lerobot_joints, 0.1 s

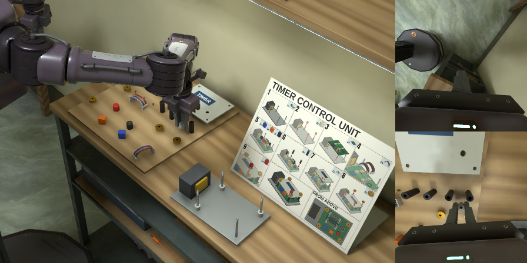R joints 77 54 -99 86 -69 -6 123, 491 -318 47, 0 0 -100, -3 -100 0, 15. L joints 111 49 -128 108 -64 6 -108, 454 251 137, 0 -1 -100, 96 29 0, 0. Torso joints 759. Base. Camera -636 -1239 1307, 59 45 -66, 61 -80 0
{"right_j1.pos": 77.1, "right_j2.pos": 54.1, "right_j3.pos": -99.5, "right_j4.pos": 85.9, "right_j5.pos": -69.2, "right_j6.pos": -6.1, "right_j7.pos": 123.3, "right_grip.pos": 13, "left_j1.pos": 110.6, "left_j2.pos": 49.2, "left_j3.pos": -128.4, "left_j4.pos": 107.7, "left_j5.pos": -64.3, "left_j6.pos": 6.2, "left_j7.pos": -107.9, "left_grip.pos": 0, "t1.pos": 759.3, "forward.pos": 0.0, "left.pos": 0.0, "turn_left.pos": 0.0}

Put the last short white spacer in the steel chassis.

{"right_j1.pos": 80.7, "right_j2.pos": 58.5, "right_j3.pos": -97.6, "right_j4.pos": 90.8, "right_j5.pos": -74.3, "right_j6.pos": -5.0, "right_j7.pos": 123.9, "right_grip.pos": 0, "left_j1.pos": 110.1, "left_j2.pos": 49.0, "left_j3.pos": -128.5, "left_j4.pos": 107.5, "left_j5.pos": -63.9, "left_j6.pos": 5.8, "left_j7.pos": -107.9, "left_grip.pos": 0, "t1.pos": 763.5, "forward.pos": 0.0, "left.pos": 0.0, "turn_left.pos": 0.0}
